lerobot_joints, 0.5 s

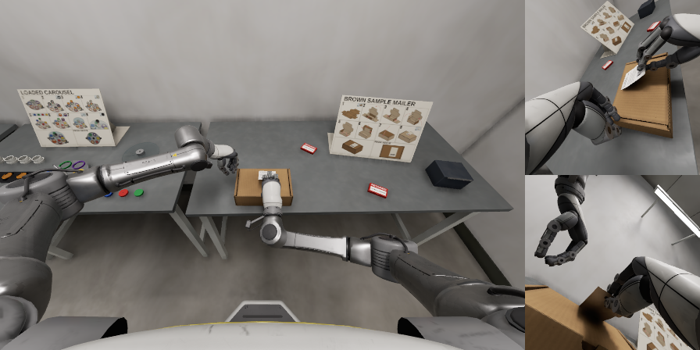R joints 29 23 -78 86 -70 -78 112, 604 -19 133, 88 0 -47, 47 0 88, 0, tips 17 43 134, 25 56 135, 7 55 135, -12 50 131. L joints 49 50 -63 106 56 -49 16, 644 138 137, -1 1 -100, -65 76 1, 8, tips 17 -39 134, 25 -63 136, 6 -63 135, -11 -64 131. Torso joints 828. Base. Head 0 50. Camera 133 1 722, 64 0 -77, 0 -100 0
{"right_j1.pos": 29.5, "right_j2.pos": 23.2, "right_j3.pos": -77.7, "right_j4.pos": 86.2, "right_j5.pos": -69.6, "right_j6.pos": -77.9, "right_j7.pos": 111.7, "right_grip.pos": 0, "right_thumb_x.pos": 17.4, "right_thumb_y.pos": 43.4, "right_thumb_z.pos": 133.6, "right_index_x.pos": 24.6, "right_index_y.pos": 55.7, "right_index_z.pos": 135.4, "right_middle_x.pos": 7.2, "right_middle_y.pos": 55.3, "right_middle_z.pos": 135.4, "right_ring_x.pos": -11.6, "right_ring_y.pos": 49.7, "right_ring_z.pos": 130.8, "left_j1.pos": 48.8, "left_j2.pos": 50.2, "left_j3.pos": -63.1, "left_j4.pos": 106.1, "left_j5.pos": 56.1, "left_j6.pos": -49.4, "left_j7.pos": 16.5, "left_grip.pos": 8, "left_thumb_x.pos": 16.6, "left_thumb_y.pos": -38.6, "left_thumb_z.pos": 134.4, "left_index_x.pos": 25.1, "left_index_y.pos": -62.9, "left_index_z.pos": 135.8, "left_middle_x.pos": 6.5, "left_middle_y.pos": -62.9, "left_middle_z.pos": 135.5, "left_ring_x.pos": -10.9, "left_ring_y.pos": -63.6, "left_ring_z.pos": 131.0, "t1.pos": 827.9, "forward.pos": 0.0, "left.pos": 0.0, "turn_left.pos": 0.0, "pan.pos": 0.0, "tilt.pos": 49.9}

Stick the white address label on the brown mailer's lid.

{"right_j1.pos": 28.6, "right_j2.pos": 22.8, "right_j3.pos": -78.7, "right_j4.pos": 84.4, "right_j5.pos": -70.8, "right_j6.pos": -78.4, "right_j7.pos": 113.7, "right_grip.pos": 0, "right_thumb_x.pos": 12.5, "right_thumb_y.pos": 53.6, "right_thumb_z.pos": 129.6, "right_index_x.pos": 24.0, "right_index_y.pos": 49.7, "right_index_z.pos": 132.9, "right_middle_x.pos": 6.5, "right_middle_y.pos": 50.3, "right_middle_z.pos": 132.7, "right_ring_x.pos": -11.6, "right_ring_y.pos": 50.3, "right_ring_z.pos": 130.8, "left_j1.pos": 58.4, "left_j2.pos": 34.4, "left_j3.pos": -68.1, "left_j4.pos": 90.9, "left_j5.pos": 66.0, "left_j6.pos": -49.4, "left_j7.pos": 1.1, "left_grip.pos": 8, "left_thumb_x.pos": 16.1, "left_thumb_y.pos": -38.6, "left_thumb_z.pos": 134.3, "left_index_x.pos": 25.2, "left_index_y.pos": -63.4, "left_index_z.pos": 135.1, "left_middle_x.pos": 6.5, "left_middle_y.pos": -63.1, "left_middle_z.pos": 135.5, "left_ring_x.pos": -10.9, "left_ring_y.pos": -63.6, "left_ring_z.pos": 131.0, "t1.pos": 828.4, "forward.pos": 0.0, "left.pos": 0.0, "turn_left.pos": 0.0, "pan.pos": 0.0, "tilt.pos": 49.9}
